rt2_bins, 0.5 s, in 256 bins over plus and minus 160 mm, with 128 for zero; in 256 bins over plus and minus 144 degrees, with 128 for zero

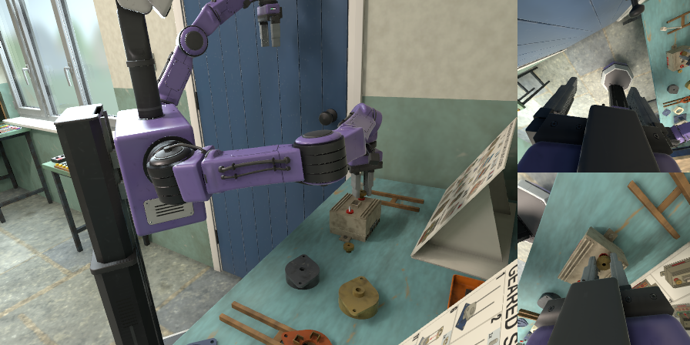R 578 -164 95, 0 0 -100, 99 -13 0, 25. L 508 300 503, 0 0 -100, 0 -100 0, 94. Base. Camera 25 -925 543, 29 88 -37, 94 -34 -8

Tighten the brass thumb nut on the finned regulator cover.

0 128 128 128 128 128 71 255 128 128 128 128 128 128 0 128 128 128
